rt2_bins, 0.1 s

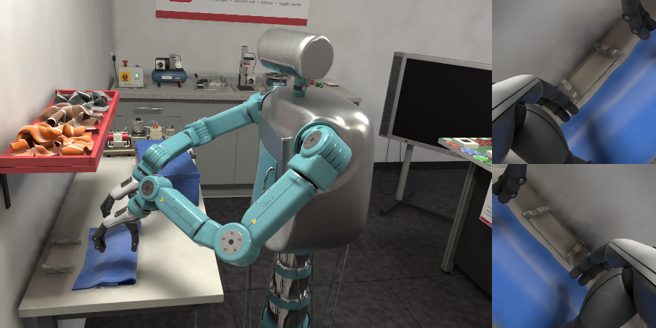R 547 -110 80, 3 0 -100, 99 10 3, 70, tips 15 5 124, 21 89 126, 4 90 125. L 549 59 79, 3 0 -100, -99 13 -3, 70, tips 15 -4 124, 21 -89 125, 4 -89 125. Base. Camera 441 1133 768, -21 -91 -37, -98 20 6

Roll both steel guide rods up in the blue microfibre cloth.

0 124 129 127 128 127 129 70 128 128 128 128 128 128 128 128 128 124 127 127 127 127 128 69 128 128 128 128 128 128 128 128 128 128 128 128
